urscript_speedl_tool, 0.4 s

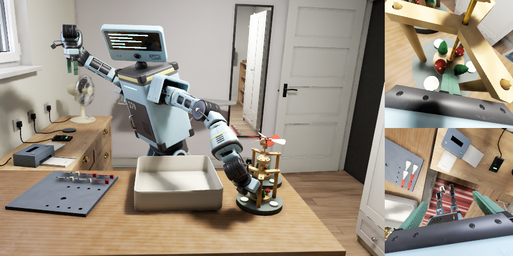R -641 176 1706, 0 100 0, -58 0 82, 110. L 283 605 1186, 52 72 46, 67 0 -74, 0. Base. Camera 666, 1 27 96, 100 -3 0

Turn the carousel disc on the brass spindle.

speedl(in_tool([0.000, 0.000, 0.000, 0.00, 0.00, 0.00]), a=5) # right
rq_move(0) # right
speedl(in_tool([-0.007, 0.000, 0.005, 0.00, 0.00, 0.00]), a=5) # left
rq_move(254) # left
set_base([0.000, 0.000, 0.000])
